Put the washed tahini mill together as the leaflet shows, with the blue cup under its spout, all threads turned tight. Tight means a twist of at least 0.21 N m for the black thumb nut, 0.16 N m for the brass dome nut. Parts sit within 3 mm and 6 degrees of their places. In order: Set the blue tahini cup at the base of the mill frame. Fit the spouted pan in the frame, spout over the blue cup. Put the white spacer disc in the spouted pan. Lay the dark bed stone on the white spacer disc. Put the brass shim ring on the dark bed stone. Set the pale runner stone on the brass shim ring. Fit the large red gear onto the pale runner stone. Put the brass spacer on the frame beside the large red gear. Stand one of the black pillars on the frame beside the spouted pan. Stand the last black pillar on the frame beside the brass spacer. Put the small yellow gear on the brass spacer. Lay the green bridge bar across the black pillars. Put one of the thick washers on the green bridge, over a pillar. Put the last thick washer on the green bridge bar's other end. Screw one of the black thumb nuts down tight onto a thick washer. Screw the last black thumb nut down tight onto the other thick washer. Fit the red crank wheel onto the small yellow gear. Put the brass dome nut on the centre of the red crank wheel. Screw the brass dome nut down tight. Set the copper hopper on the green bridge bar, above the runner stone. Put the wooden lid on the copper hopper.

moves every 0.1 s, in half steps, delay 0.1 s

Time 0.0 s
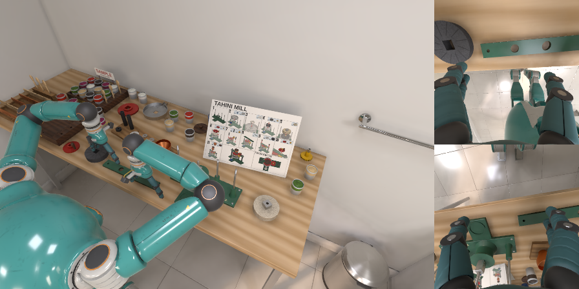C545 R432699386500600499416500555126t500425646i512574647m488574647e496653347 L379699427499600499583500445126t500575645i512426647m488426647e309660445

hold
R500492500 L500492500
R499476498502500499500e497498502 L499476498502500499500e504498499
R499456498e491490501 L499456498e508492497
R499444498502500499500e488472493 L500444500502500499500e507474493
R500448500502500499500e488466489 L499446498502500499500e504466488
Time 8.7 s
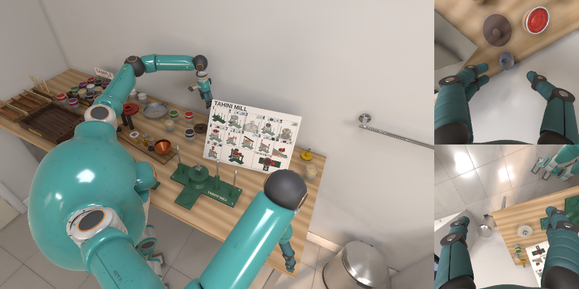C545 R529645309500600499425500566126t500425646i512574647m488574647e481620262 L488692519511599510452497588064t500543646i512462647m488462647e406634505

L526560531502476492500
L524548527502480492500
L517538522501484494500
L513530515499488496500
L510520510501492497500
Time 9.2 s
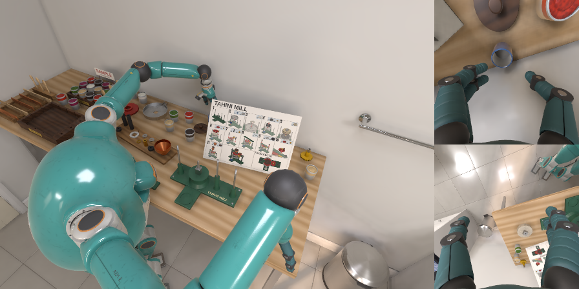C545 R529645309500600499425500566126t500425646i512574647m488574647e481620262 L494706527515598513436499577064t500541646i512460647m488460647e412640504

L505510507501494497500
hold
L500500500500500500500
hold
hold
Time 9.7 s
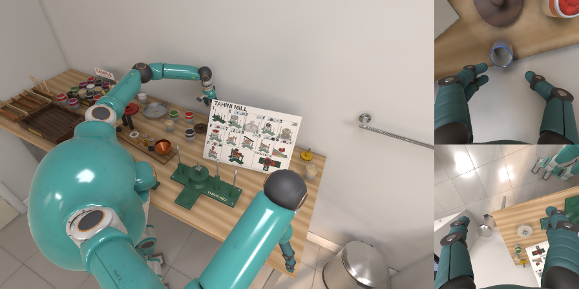C545 R529645309500600499425500566126t500425646i512574647m488574647e481620262 L495708528515598514433500574064t500541646i512460647m488460647e413642504

L501506497
L500514493
L499526488
L500534486
L499540488
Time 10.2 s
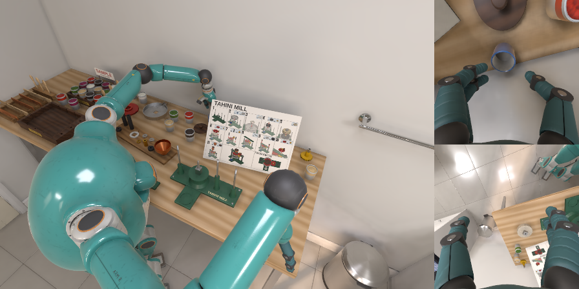C545 R529645309500600499425500566126t500425646i512574647m488574647e481620262 L495712526515598514433500575064t500541646i512460647m488460647e413643504

L500540493
L498534497
L499526498
L500516500
L501508502
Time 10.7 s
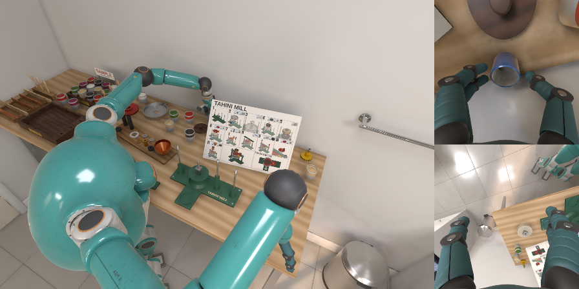C545 R529645309500600499425500566126t500425646i512574647m488574647e481620262 L495721525515598514433500575064t500541646i512460647m488460647e414646504

L500504500
hold
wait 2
Lt500495500i500505500m500505500
hold
Lt500495500i500505500m500505500
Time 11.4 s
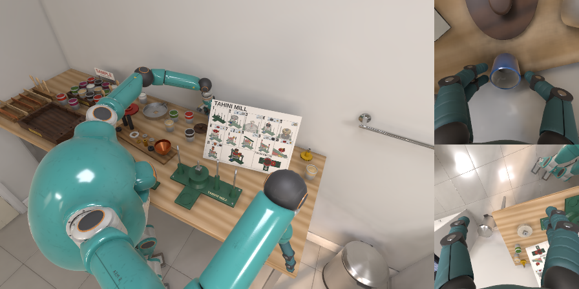C545 R529645309500600499425500566126t500425646i512574647m488574647e481620262 L495721525515598514433500575060t500539646i512462647m488462647e414647504

Lt500495500i500505500m500505500
Lt500495500i500505500m500505500
Lt500494500i500505500m500505500
Lt500494500i500505500m500505500
Lt500494500i500505500m500505500
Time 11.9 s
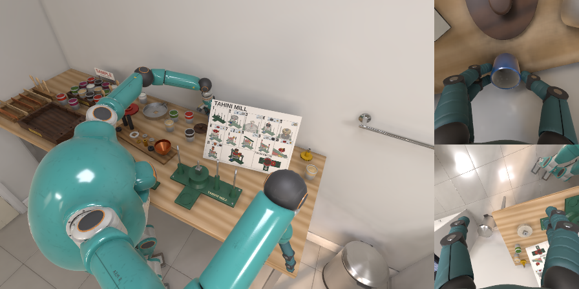C545 R529645309500600499425500566126t500425646i512574647m488574647e481620262 L495721525515598514433500575046t500532646i512468647m488469647e414647504

Lt500497499i500502499m500502499
Lt500493498i500505499m500504499
Lt500489497i500508498m500508498
Lt500488497i500509498m500509498
Lt500488497i500510498
Lm500509498
hold
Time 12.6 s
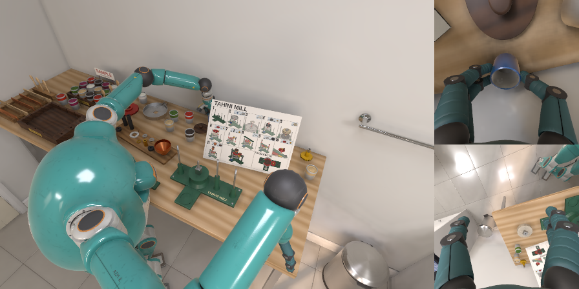C545 R529645309500600499425500566126t500425646i512574647m488574647e481620262 L495721525515598514433500575043t500530646i512469647m488470646e414647504

hold
L500496500
L500490500
L500480500500502500500
L501470497
L498450489500504500500
L495430482501508502500
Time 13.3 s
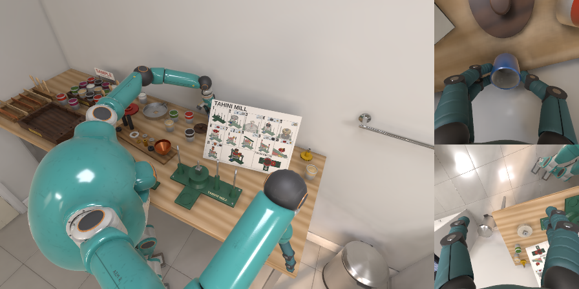C545 R529645309500600499425500566126t500425646i512574647m488574647e481620262 L495718524515598513434500575043t500530646i512470647m488470646e413645504

L494412473501512502500
L495400465499514503500
L493392461498514504500e489456495
L493388461499516503500e493454493
L492388460499516503500
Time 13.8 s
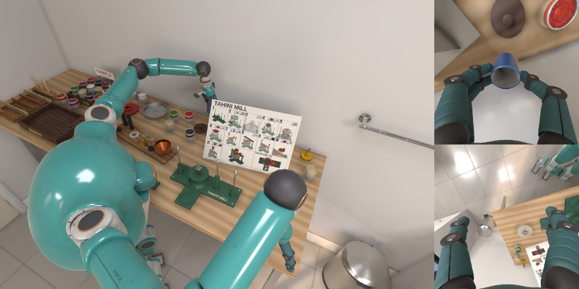C545 R529645309500600499425500566126t500425646i512574647m488574647e481620262 L493693517515598512443499582042t500529646i512469647m488471646e410635504

L491388458499518503500
L489398452499520506500
L491402444499522506500
L489414430498528504500
L485432418498534504500
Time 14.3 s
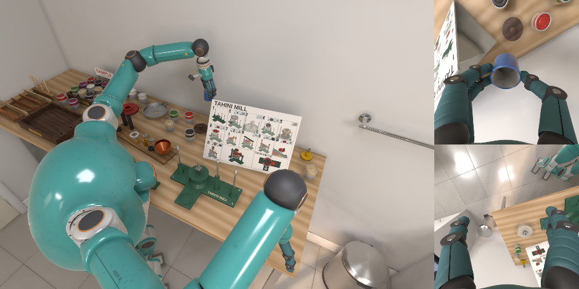C545 R529645309500600499425500566126t500425646i512574647m488574647e481620262 L491664504514599509458498591042t500529646i512469647m488471646e410626501

L483458408499540506500
L482486399499544506500
L481512394498544504500e505494497
L480528393498544504500e503496498
L480536393497546502500
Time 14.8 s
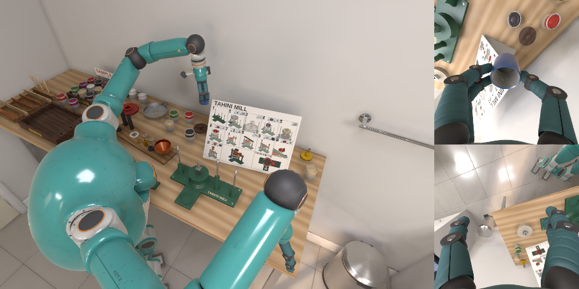C545 R529645309500600499425500566126t500425646i512574647m488574647e481621262 L486655478512599503495497600042t500529646i512469647m488471646e412622500

L482538391497548502500
L482540391497546502500
L481540390496546501500
L479540391496546501500
L480540393496546501500
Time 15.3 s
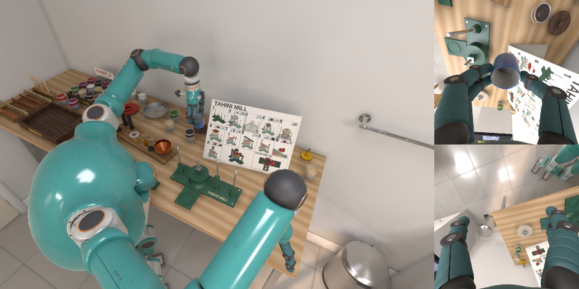C545 R529645309500600499425500566126t500425646i512574647m488574647e481621262 L480666448511599496538500593042t500529646i512469647m488471646e418623498

L482538391494546499500
L482540391496546498500
L481544394495544496500e561512466
L482550399495542496500
L484562412496538498500
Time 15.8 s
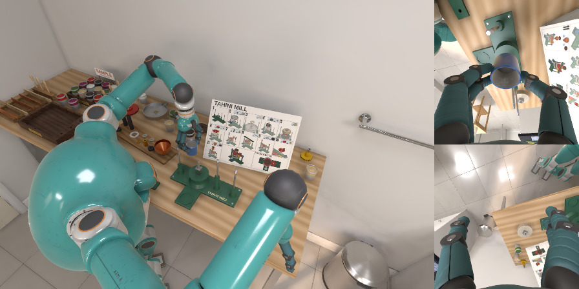C545 R529645309500600499425500566126t500425646i512574647m488574647e481621262 L475677418508599488573502568042t500529646i512469647m488471646e434627491

L485578421496534498500
L487590431495528496500
L490596439497524495500
L491592448498522497500
L493582454498520497500
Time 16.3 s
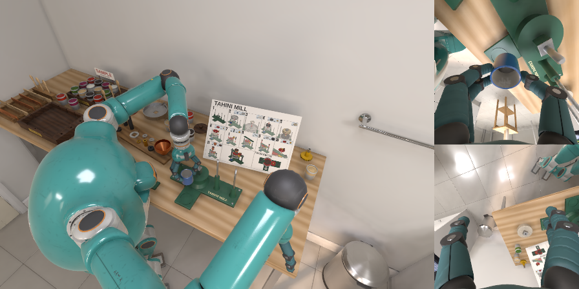C545 R529645309500600499425500566126t500425646i512574647m488574647e481621262 L471699397507598483590501543042t500529646i512469647m488471646e450639480

L494560466499514498500
L495536479499508498500
L499516491
hold
hold
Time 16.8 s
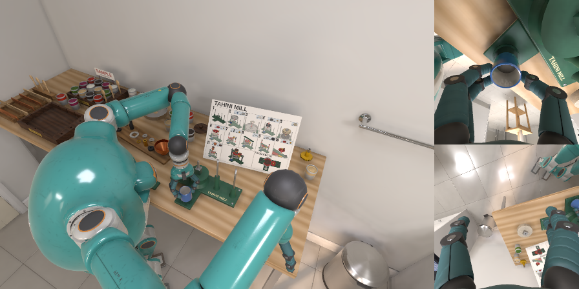C545 R529645309500600499425500566126t500425646i512574647m488574647e481621262 L469713389507598481595500532042t500529645i512469647m488472646e456649474

hold
hold
L500502500501500502500
L500504500505502504500e508490490
L500506500511502505500
L498506501513500508500
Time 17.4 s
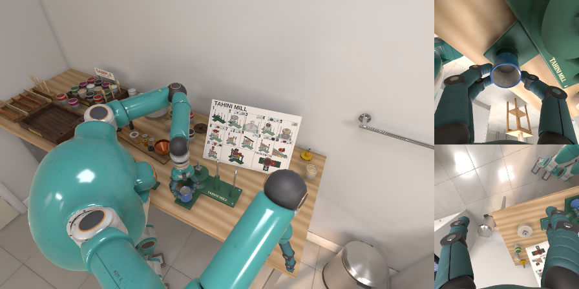C545 R529645309500600499425500566126t500425646i512574647m488574647e481621262 L469714390505598483595501531042t500529645i512469647m488472646e456648474

L500506500512500507500
L500504500508500504500
L500502500i500511498m500506499
hold
hold
hold
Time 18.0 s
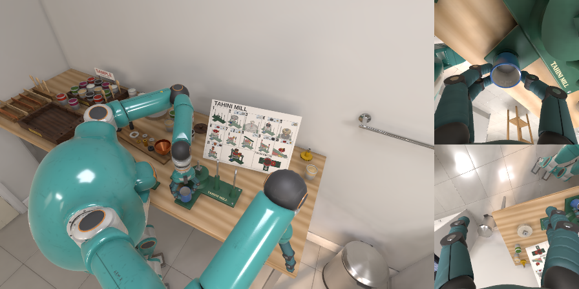C545 R529645309500600499425500566126t500425646i512574647m488574647e481621262 L469715390501600490595502532042t500529645i512469647m488472646e459647469

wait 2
L500502500
L500504500
L500506500
L500506500
L500506500
L500506500
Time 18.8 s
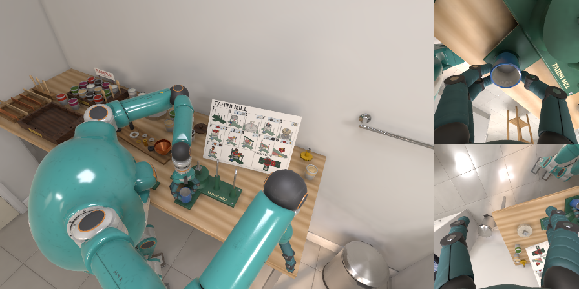C545 R529645309500600499425500566126t500425646i512574647m488574647e481621262 L469717390501600490595503532042t500529645i512469647m488472646e459648469

L500504500
hold
L500500500
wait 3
Lt500494499i500505499m500503500
Lt500501500i500501500m500501500
Lt500502500i500499500m500499500
Lt500503500i500497500m500497500
Lt500503500i500496500m500496500
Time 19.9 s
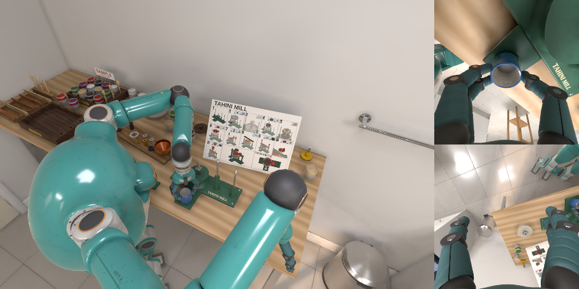C545 R529645309500600499425500566126t500425646i512574647m488574647e481621262 L469717390501600490595503532046t500532646i512468647m488470646e459649469

Lt500506500i500494500m500494500
Lt500505500i500497500
Lt500503500
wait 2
L500494500
L500480500
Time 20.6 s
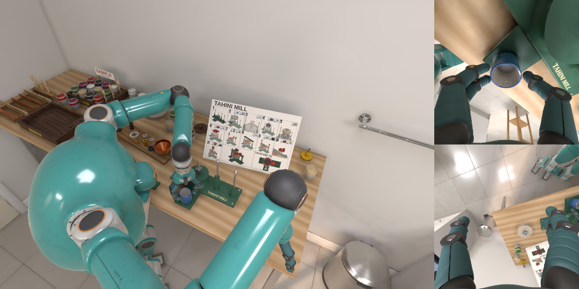C545 R529645309500600499425500566126t500425646i512574647m488574647e481621262 L469717390501600490595502532056t500537646i512464647m488465646e459649469

L500470500
L500468500
L500476500
L500488500
hold
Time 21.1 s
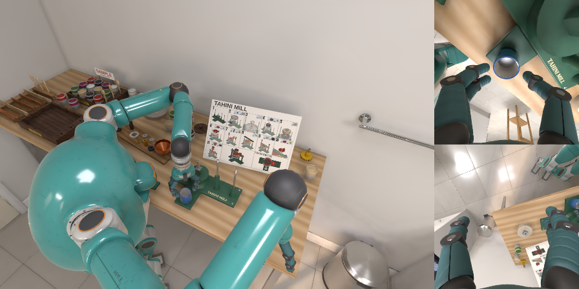C545 R529645309500600499425500566126t500425646i512574647m488574647e481621262 L469711390501600490595502532056t500537646i512464647m488465646e459645469

hold
Lt500501500m500499500
Lt500511501i500490501m500489501
Lt500534498i500471499m500469499
Lt500552489i500452492m500450492
Lt500551482i500447484m500449485
Lt500535482i500459482m500460482
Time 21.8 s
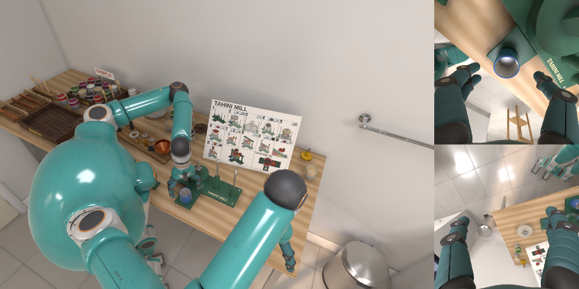C545 R529645309500600499425500566126t500425646i512574647m488574647e481621262 L469710390501600490595502532111t500566645i512439647m488438647e459644469

Lt500518487i500477486
hold
hold
hold
L498486508t500496503i500505503m500504502
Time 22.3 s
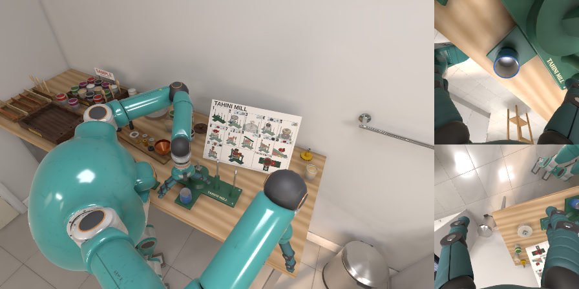C545 R529645309500600499425500566126t500425646i512574647m488574647e481621262 L469710390501600490595502532126t500601626i512398629m488398629e459644469

L497470517t500495504m500505503
L495446532502500499500t500495504i500506503
L492426549t500496504i500506503m500506503
L489418568t500496504i500505503m500506503
L484426583501500502500t500496504
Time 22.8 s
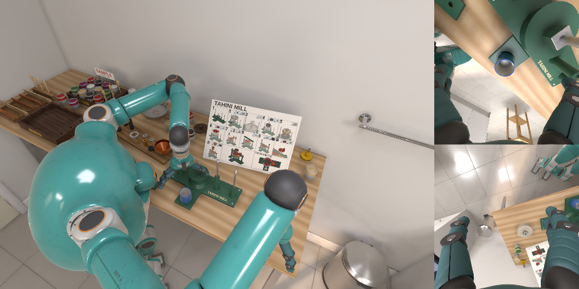C545 R529645309500600500425500566126t500425646i512574647m488574647e481621262 L468699397501600491595502532126t500597630i512406633m488404632e454638476

L480450598503500501500i500504503m500503502
L476478611503500501500i500501500m500501500e401486575
L474502617504500502500e389498576
L470516622i500499499e378506569
L468524623503500501500m500499500e371506556
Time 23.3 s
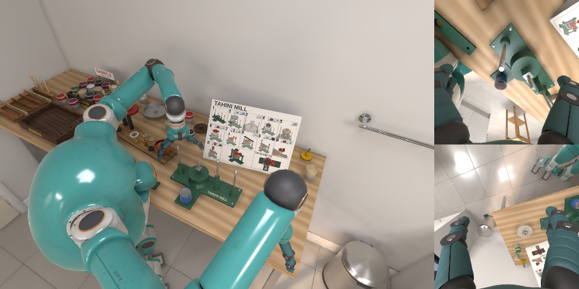C545 R529645309500600500425500566126t500425646i512574647m488574647e481620262 L462688424501600492595502532126t500593634i512410635m488409635e429632496

L465524623504500499500e367500542
L461522621e367492525
L460522619504500502500
L457522619
L453522619503500501500
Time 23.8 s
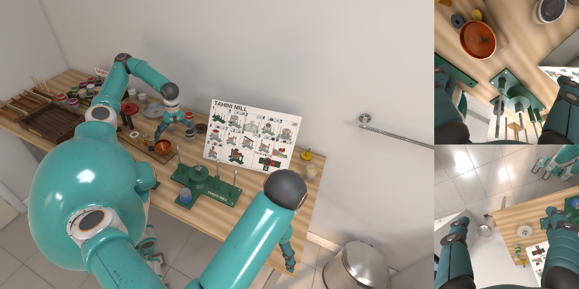C545 R529645309500600500425500566126t500425646i512574647m488574647e481621262 L452695457501600494595501532126t500593634i512409635m488408635e393631506

L452522618504500499500
L451522616
L448522615503500501500
L445522615503500501500
L443522612504502499500
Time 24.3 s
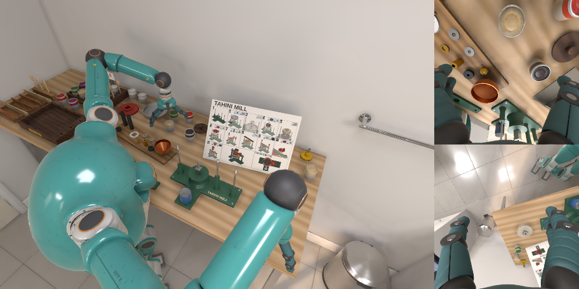C545 R529645309500600500425500566126t500425646i512574647m488574647e481621262 L439701489500600496595501532126t500593634i512409635m488408635e366625500

L440520611e463490482
L437522611504500502500e471496486
L438522608e482498491
L435526607503500501500
L436526604504500499500
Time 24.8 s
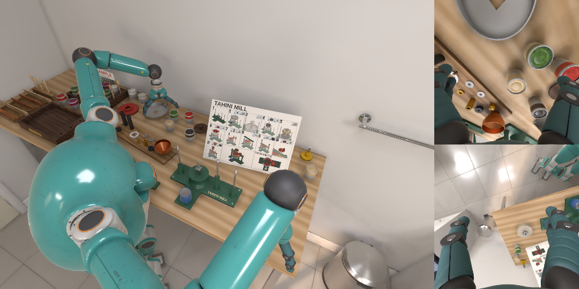C545 R529646309500600499425500566126t500425646i512574647m488574647e481621262 L422707519500600498595501532126t500593634i512409635m488408635e357622495

L438530591
L448528577503502501500
L464524554
L480516531
L492508513
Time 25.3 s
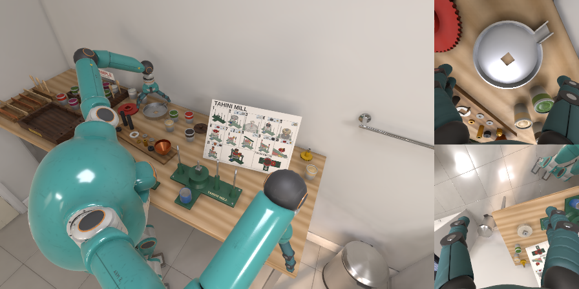C545 R529645309500600499425500566126t500425646i512574647m488574647e481621262 L408714542500600499595500531126t500593634i512409635m488408635e359623496

L498502504
hold
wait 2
L502510499
L504522499
L509536499
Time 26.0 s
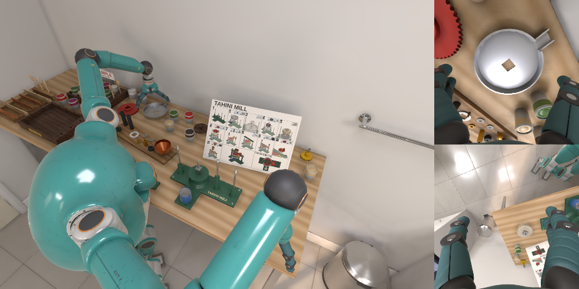C545 R529645309500600499425500566126t500425646i512574647m488574647e481621262 L406716544500600500595500531126t500593634i512409635m488408635e359623497

L509546499
L506546501
L503538501
L500526500
L500514500
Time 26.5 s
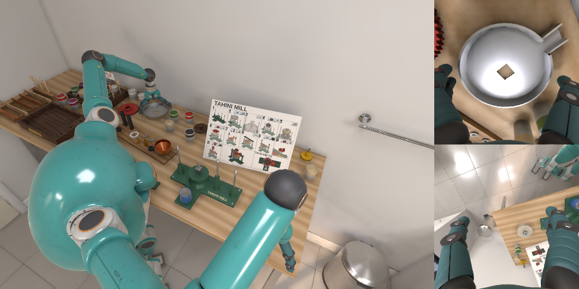C545 R529645309500600499425500566126t500425646i512574647m488574647e481621262 L408727544500600500595500531126t500593634i512409635m488408635e364627500

L500504500
hold
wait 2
Lt500494505i500505504m500505504
hold
Lt500493505m500506504
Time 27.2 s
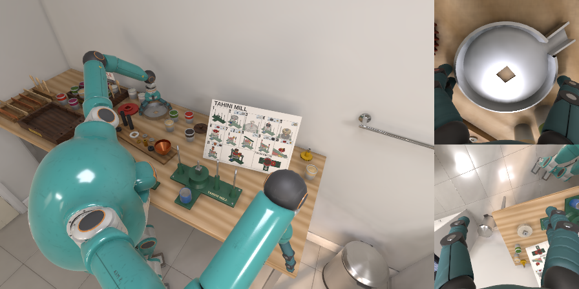C545 R529645309500600499425500566126t500425646i512574647m488574647e481621262 L408729544500600500595500531126t500592635i512409635m488409635e365627500

Lt500491505i500505503m500506504
Lt500492505i500505504m500506504
Lt500499501m500502501
Lt500499500i500499500
L500502500t500491504i500505502m500507503
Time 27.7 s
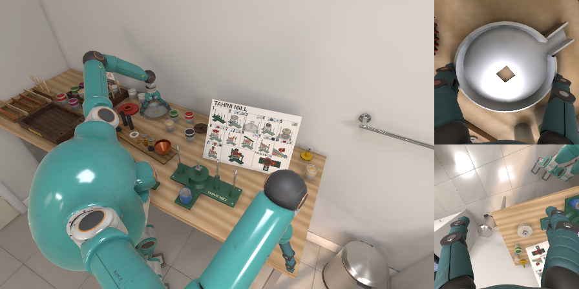C545 R529645309500600499425500566126t500425646i512574647m488574647e481621262 L408729544500600500595500531126t500585640i512414640m488415640e365627500

Lt500481507i500512504m500513506
Lt500476508i500517506m500518507
Lt500478508m500518507
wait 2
Lt500490504i500507503m500509504
Lt500499500i500499500m500499500
Lt500501499i500498499m500498499
Lt500502498i500497498m500497498
Lt500503498i500497497m500497497
Lt500504497i500496497m500497497
Lt500504497i500498498
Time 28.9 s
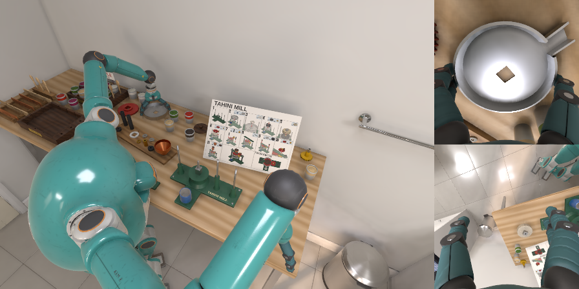C545 R529645309500600499425500566126t500425646i512574647m488574647e481621262 L408729544500600500595500531126t500584639i512413638m488413638e365627500

Lt500505497i500498499m500498499
Lt500505497i500498499m500498499
Lt500505498i500497499m500498499
L500496500t500503498i500498499
L500490500
L500478500t500501499
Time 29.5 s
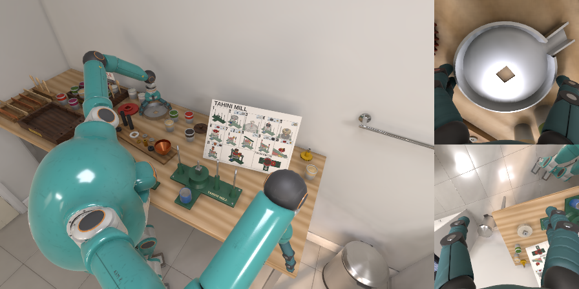C545 R529645309500600499425500566126t500425646i512574647m488574647e481621262 L408728544500600500595500531126t500592635i512409635m488409635e365627500

L500466500
L499458498
L500458500
L498464501
L500474500
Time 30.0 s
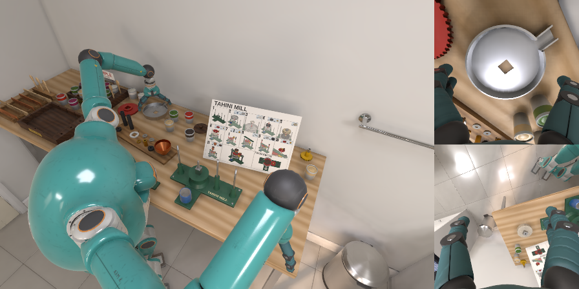C545 R529645309500600499425500566126t500425646i512574647m488574647e481621262 L408719544500600500595500531126t500592634i512409635m488409635e361624498

L500486500
hold
hold
L500500500
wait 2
L500510500
